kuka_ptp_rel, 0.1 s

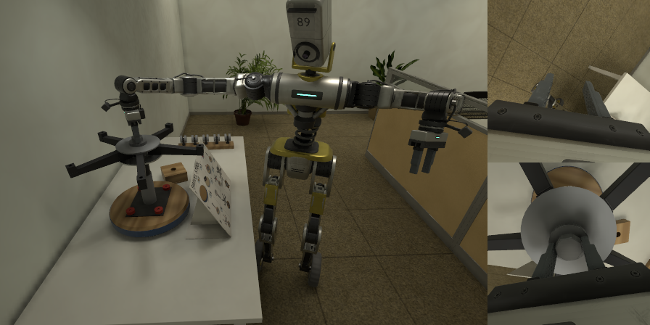R joints 53 84 -38 68 80 -102 -153, 353 -631 386, 0 -1 -100, -72 -69 1, 43. L joints 108 102 -93 132 89 -89 -108, 320 389 405, 29 0 -96, 63 -75 19, 52. Torso joints 476. Base. Camera 1157 56 839, -83 -24 -51, -29 96 1

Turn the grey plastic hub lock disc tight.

R: PTP_REL {A1 -0.24, A2 -0.21, A3 0.48, A4 -0.06, A5 -0.31, A6 -0.33, A7 10.98}
R: GRIP(37.1)
